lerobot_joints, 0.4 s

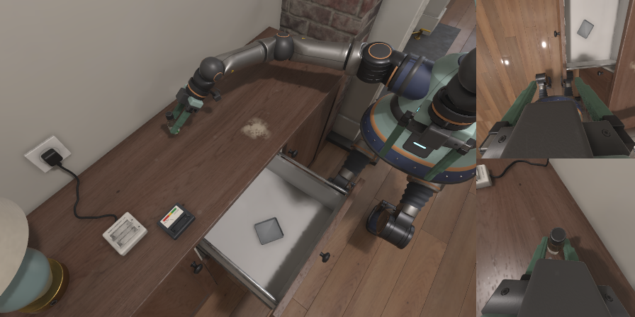R joints 79 76 -66 70 -113 62 -157, 549 -645 278, 60 -32 -73, -48 -88 0, 31. L joints 141 -6 -113 53 146 -102 54, 410 -35 464, 0 0 -100, 0 -100 0, 80. Torso joints 147. Camera 842 -100 932, -41 -38 -83, -63 78 -4
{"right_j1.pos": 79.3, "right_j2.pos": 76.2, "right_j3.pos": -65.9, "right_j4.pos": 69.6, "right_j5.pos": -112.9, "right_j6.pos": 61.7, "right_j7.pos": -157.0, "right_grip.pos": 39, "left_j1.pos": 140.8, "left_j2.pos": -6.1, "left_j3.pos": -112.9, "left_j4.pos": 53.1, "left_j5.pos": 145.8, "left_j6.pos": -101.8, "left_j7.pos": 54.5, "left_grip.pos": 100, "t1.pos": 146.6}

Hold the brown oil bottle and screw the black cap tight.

{"right_j1.pos": 77.9, "right_j2.pos": 80.8, "right_j3.pos": -65.4, "right_j4.pos": 87.4, "right_j5.pos": -114.7, "right_j6.pos": 65.2, "right_j7.pos": -147.3, "right_grip.pos": 0, "left_j1.pos": 140.8, "left_j2.pos": -6.1, "left_j3.pos": -112.9, "left_j4.pos": 53.1, "left_j5.pos": 145.8, "left_j6.pos": -101.8, "left_j7.pos": 54.5, "left_grip.pos": 100, "t1.pos": 146.6}
